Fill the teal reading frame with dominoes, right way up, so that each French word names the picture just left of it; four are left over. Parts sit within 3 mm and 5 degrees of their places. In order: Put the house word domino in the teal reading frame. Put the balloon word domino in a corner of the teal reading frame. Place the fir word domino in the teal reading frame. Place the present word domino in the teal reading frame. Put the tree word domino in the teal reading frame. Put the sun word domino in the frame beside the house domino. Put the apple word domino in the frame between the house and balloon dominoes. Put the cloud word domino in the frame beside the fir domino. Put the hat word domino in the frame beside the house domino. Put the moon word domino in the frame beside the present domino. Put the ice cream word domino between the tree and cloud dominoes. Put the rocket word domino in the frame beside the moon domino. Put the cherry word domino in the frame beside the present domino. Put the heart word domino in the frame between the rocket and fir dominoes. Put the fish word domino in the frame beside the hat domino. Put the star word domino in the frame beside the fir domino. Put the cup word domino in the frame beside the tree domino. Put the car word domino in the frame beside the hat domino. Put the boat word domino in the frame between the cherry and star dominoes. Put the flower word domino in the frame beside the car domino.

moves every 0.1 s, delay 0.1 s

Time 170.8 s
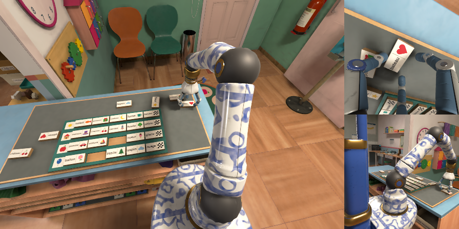C552 R524655394500600500505500400066t500459647i535521647m465521647e538554324

R500508500500499500500e505504503
R500510500e507505504
R500510500e506505504
R500509500e505504504
R500507500e505503503
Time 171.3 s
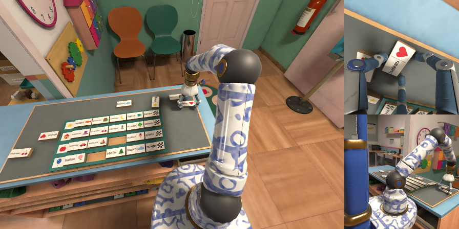C552 R524660394500600500506500400066t500459647i535521647m465521647e541556326

Re503502502
hold
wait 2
Rt500507500i495497500m505497500
Rt500512500i490494500m510494500
Rt500513500i490494500m510493500
